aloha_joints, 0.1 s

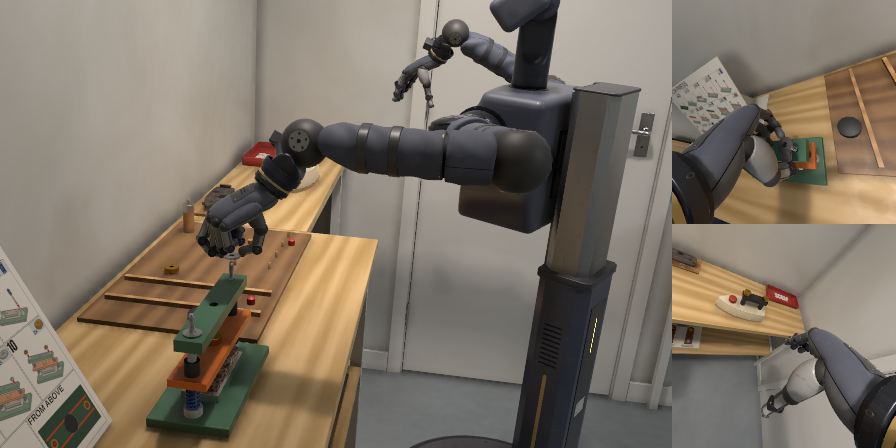R joints 90 65 -61 107 -106 88 -142, 539 -324 279, 0 0 -100, 100 1 0, 96, tips 15 -12 123, 21 106 124, 4 106 125, -13 107 122, -28 104 102. L joints 78 139 -80 113 82 -55 38, 196 677 178, 6 -5 -100, -56 -83 0, 10, tips 18 -29 107, 18 -63 108, 6 -45 64, -10 -43 57, -22 -41 53. Torso joints 673. Base. Camera -587 1397 621, 59 -74 -33, -77 -64 6
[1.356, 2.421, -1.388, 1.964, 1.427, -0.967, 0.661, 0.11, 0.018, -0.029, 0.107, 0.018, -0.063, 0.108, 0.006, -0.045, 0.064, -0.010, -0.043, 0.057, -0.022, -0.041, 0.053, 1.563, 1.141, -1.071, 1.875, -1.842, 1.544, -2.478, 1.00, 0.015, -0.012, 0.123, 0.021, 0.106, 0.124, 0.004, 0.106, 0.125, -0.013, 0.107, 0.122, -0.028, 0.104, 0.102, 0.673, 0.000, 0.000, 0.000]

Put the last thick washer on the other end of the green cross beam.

[1.356, 2.419, -1.395, 1.965, 1.422, -0.963, 0.665, 0.00, 0.018, -0.032, 0.105, 0.019, -0.058, 0.106, 0.006, -0.045, 0.064, -0.010, -0.043, 0.057, -0.021, -0.040, 0.053, 1.563, 1.141, -1.071, 1.874, -1.842, 1.545, -2.477, 1.00, 0.015, -0.012, 0.123, 0.021, 0.106, 0.124, 0.004, 0.106, 0.125, -0.013, 0.107, 0.122, -0.028, 0.104, 0.102, 0.673, 0.000, 0.000, 0.000]
